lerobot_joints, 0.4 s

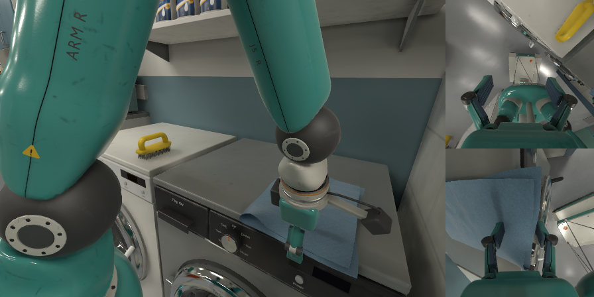R joints 80 -5 140 51 16 -4, 171 -519 858, 30 -22 -93, -76 54 -37, 60. L joints -26 34 54 -18 101 24, 510 96 1130, 0 0 -100, 0 -100 0, 96. Torso joints 482. Camera -137 -368 1132, 95 -1 -32, 0 -100 2
{"right_j1.pos": 80.2, "right_j2.pos": -5.2, "right_j3.pos": 139.7, "right_j4.pos": 50.7, "right_j5.pos": 15.8, "right_j6.pos": -3.7, "right_grip.pos": 63, "left_j1.pos": -25.9, "left_j2.pos": 33.9, "left_j3.pos": 53.6, "left_j4.pos": -18.3, "left_j5.pos": 100.9, "left_j6.pos": 23.8, "left_grip.pos": 100, "t1.pos": 481.8}

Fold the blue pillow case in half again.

{"right_j1.pos": 78.1, "right_j2.pos": -7.6, "right_j3.pos": 137.0, "right_j4.pos": 37.0, "right_j5.pos": 18.4, "right_j6.pos": 12.1, "right_grip.pos": 50, "left_j1.pos": -26.0, "left_j2.pos": 34.0, "left_j3.pos": 53.6, "left_j4.pos": -18.3, "left_j5.pos": 101.0, "left_j6.pos": 23.8, "left_grip.pos": 100, "t1.pos": 481.8}
